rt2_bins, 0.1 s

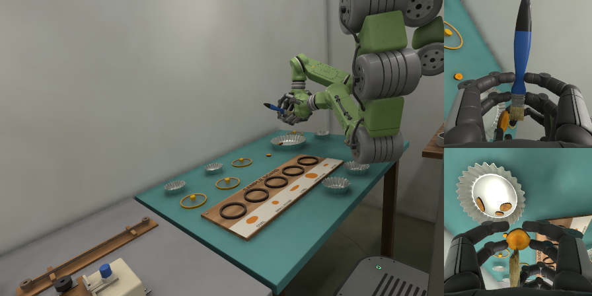R 478 -68 126, 2 20 -98, -100 10 0, 18, tips 18 -20 128, 18 14 127, -18 26 131, -18 -24 131. L 499 12 196, 97 2 -23, 22 -44 87, 10, tips 18 15 130, 18 -11 130, -18 -18 130, -18 19 130. Base. Camera -169 890 413, 75 -59 -30, -65 -74 -15

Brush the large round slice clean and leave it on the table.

0 128 128 128 128 128 128 219 128 128 128 128 128 128 128 128 128 128 128 128 128 128 128 128 128 128 255 128 128 128 128 128 128 128 128 128 128 128 128 128 128 128
